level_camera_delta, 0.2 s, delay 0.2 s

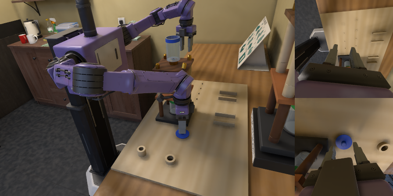R 90 561 650, 0 100 0, -13 0 -99, 55. L 174 364 1056, 0 100 0, 79 0 -61, 38. Base. Camera 627, -6 53 85, 99 10 0

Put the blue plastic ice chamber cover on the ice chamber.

R501528500499502499483 L500500500500500500500 B500500500
